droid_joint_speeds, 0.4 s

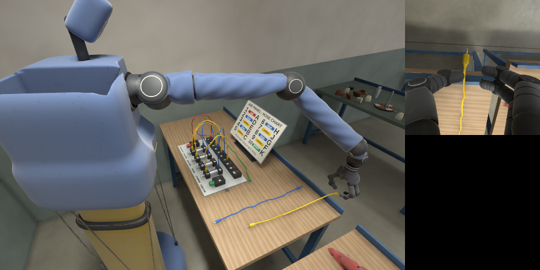R joints -40 95 -73 50 29 40 -90, 6 -1187 926, -1 0 -100, -94 -35 1, 31, tips 0 -28 159, 15 26 160, -15 26 160. Torso joints 924. Base. Camera -722 -425 1847, 82 -1 -57, -3 -100 -2

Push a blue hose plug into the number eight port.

[-0.05, 0.01, -0.13, 0.05, 0.20, -0.10, 0.10, 0.79, 0.000, 0.000, 0.000, 0.000, 0.000, 0.000, 0.000, 0.000, 0.000, 0.000, 0.000, 0.000, 0.000]
